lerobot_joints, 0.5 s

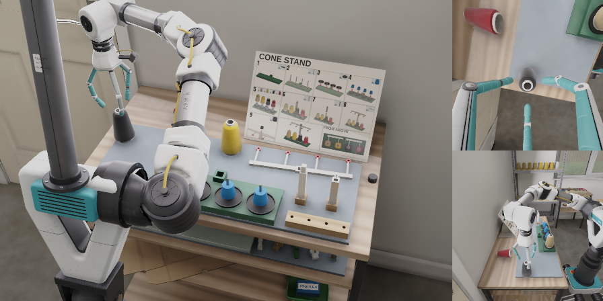R joints 124 -1 -105 67 -64 85 84, 570 169 146, 0 -1 -100, -94 34 0, 74, tips 0 -43 199, 37 22 200, -38 22 199. Torso joints 196. Base. Camera -555 -522 1103, 70 22 -68, 26 -96 -4
{"j1.pos": 123.6, "j2.pos": -1.0, "j3.pos": -105.2, "j4.pos": 66.9, "j5.pos": -64.4, "j6.pos": 85.4, "j7.pos": 83.6, "grip.pos": 42, "thumb_x.pos": 0.0, "thumb_y.pos": -43.1, "thumb_z.pos": 199.1, "index_x.pos": 37.4, "index_y.pos": 22.2, "index_z.pos": 199.6, "middle_x.pos": -37.9, "middle_y.pos": 21.7, "middle_z.pos": 199.4, "t1.pos": 196.2, "forward.pos": 0.0, "left.pos": 0.0, "turn_left.pos": 0.0}

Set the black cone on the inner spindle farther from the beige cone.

{"j1.pos": 122.3, "j2.pos": -0.7, "j3.pos": -106.0, "j4.pos": 68.1, "j5.pos": -65.5, "j6.pos": 83.6, "j7.pos": 84.2, "grip.pos": 37, "thumb_x.pos": 0.0, "thumb_y.pos": -38.2, "thumb_z.pos": 199.1, "index_x.pos": 33.3, "index_y.pos": 19.1, "index_z.pos": 199.6, "middle_x.pos": -33.8, "middle_y.pos": 19.7, "middle_z.pos": 199.4, "t1.pos": 196.2, "forward.pos": 0.0, "left.pos": 0.2, "turn_left.pos": 0.0}
